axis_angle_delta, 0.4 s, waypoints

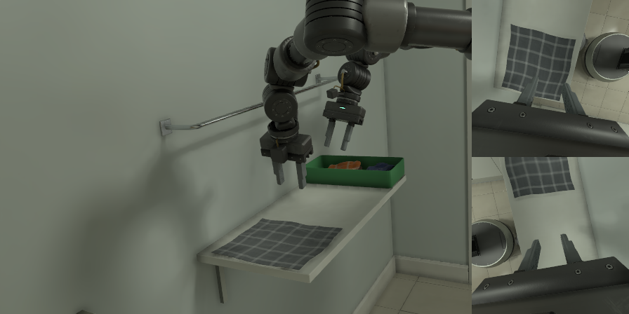R 629 -63 1004, 18 40 -90, 98 0 20, 41. L 597 276 999, 11 -27 -96, -99 0 -11, 47. Base. Camera 41 1253 1339, 57 -79 -23, -82 -56 -12

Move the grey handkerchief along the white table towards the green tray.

right position: 0.3 13.6 0.9; rotation: 0.74 0.67 0.12 11.9; gripper: 4.6
left position: 2.7 4.8 1.0; rotation: 0.65 0.76 0.02 5.6; gripper: 5.0
base: 0.0 0.0 0.0
